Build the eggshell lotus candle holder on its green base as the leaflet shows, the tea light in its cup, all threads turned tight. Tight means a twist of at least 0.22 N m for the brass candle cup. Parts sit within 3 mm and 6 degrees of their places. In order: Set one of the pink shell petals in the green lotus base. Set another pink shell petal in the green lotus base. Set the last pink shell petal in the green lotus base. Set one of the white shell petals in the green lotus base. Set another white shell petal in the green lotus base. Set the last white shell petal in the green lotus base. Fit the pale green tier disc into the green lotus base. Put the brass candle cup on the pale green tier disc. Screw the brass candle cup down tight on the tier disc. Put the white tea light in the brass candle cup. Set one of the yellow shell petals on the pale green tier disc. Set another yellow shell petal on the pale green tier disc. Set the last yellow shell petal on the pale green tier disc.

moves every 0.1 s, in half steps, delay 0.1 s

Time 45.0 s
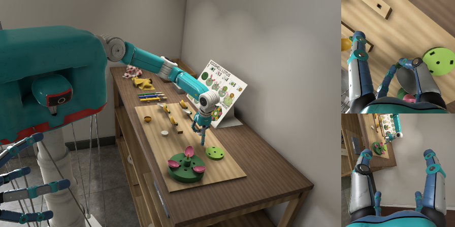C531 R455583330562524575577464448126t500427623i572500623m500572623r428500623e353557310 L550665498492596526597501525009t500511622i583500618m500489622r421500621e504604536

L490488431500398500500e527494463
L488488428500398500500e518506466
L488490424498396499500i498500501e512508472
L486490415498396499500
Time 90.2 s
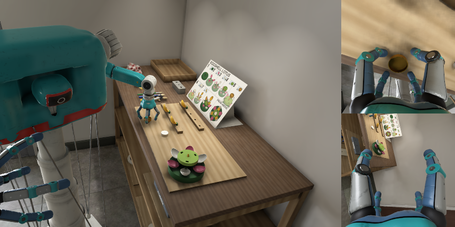C531 R455583330562524575577464448126t500427623i572500623m500572623r428500623e353557310 L484681544500600500600500496066t500542623i537500623m500463623r460500623e414611553

Lt500495500i495500500m500505500r506500500
Lt500495500i495500500m500505500r506500500
Lt500495500i495500500m500505500r506500500
Lt500495500i495500500m500505500r506500500
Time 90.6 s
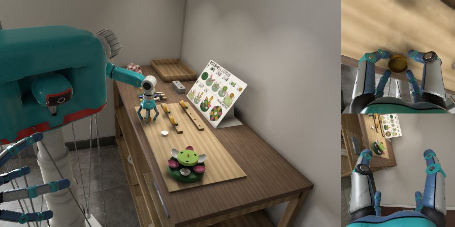C531 R455583330562524575577464448126t500427623i572500623m500572623r428500623e353557310 L484681544500600500600500496054t500536623i532500623m500468623r466500624e414611553

Lt500495500i495500500m500505500r506500500
Lt500495500i495500500m500505500r506500500
Lt500495500i499500500m500501500r506500500
Lt500495500r501500500
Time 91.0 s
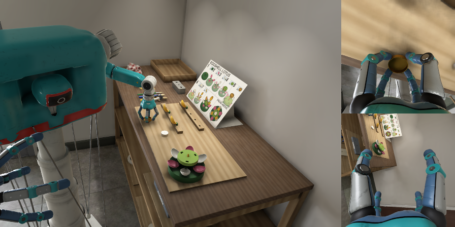C531 R455583330562524575577464448126t500427623i572500623m500572623r428500623e353557310 L484681544500600500600500496044t500529623i527500624m500473624r472500624e414611553

L503494499t500499500i498500499m500502499r503500499
L511478487500496500500t500489495i481500492m500519492r519500492
L524462466500490500500t500481491i470500485m500530485r530500485
L547458436500476500500t500480491i470500485m500530485r530500484
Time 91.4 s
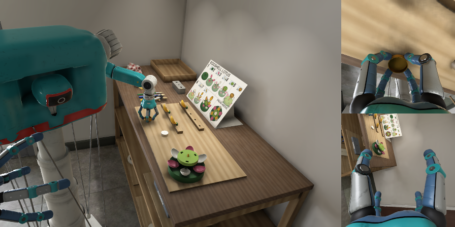C531 R455583330562524575577464448126t500427623i572500623m500572623r428500623e353557310 L485679543500600500600500497040t500527623i527500623m500474623r474500624e414611553

L568460411500462500500t500480490i469500483m500531483r531500482
L577462397500452500500t500477488i466500480m500533480r534500479e605560483
L576464393499446502500t500475486i463500477m500536477r537500476e624536496
L574464392500440500500t500474486i462500476m500537476r538500475e638518498
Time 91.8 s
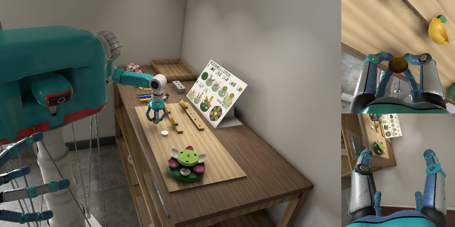C531 R455583330562524575577464448126t500427623i572500623m500572623r428500623e353557310 L498671525500600500597500523037t500525622i525500623m500475623r475500623e431622551

L571466391500434500500e640510486
L566468385498432499500e641506472
L564468385498432499500e639500458
L559468383499434502500e634492446
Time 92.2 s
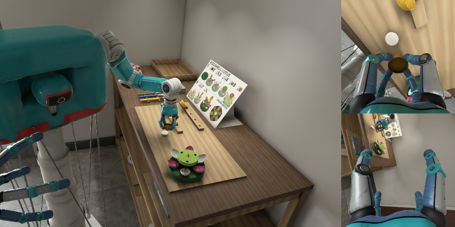C531 R455583330562524575577464448126t500427623i572500623m500572623r428500623e353557310 L514664500500600501576500566037t500525622i525500623m500475623r475500623e462625548

L555468381499436502500e629484436
L553468381498440499500e622476427
L549470381498446499500e610468423
L544474390498456499500e593464424
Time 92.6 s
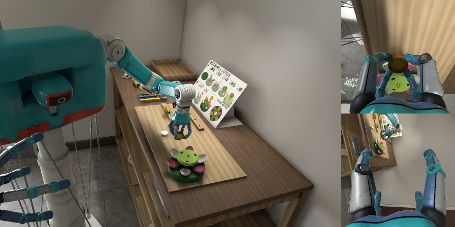C531 R455583330562524575577464448126t500427623i572500623m500572623r428500623e353557310 L527657474499600501537500593037t500525622i525500623m500475623r475500623e491621534

L536482407498468499500e572468429
L524498436498480499500e540486450
L513508467498490499500
L504506487
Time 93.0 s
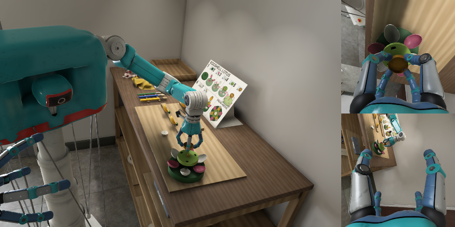C531 R455583329562524575577464448126t500427623i572500623m500572623r428500623e353557310 L535655454499600500512500599037t500525622i525500623m500475623r475500623e507615519

L499500497
hold
hold
hold
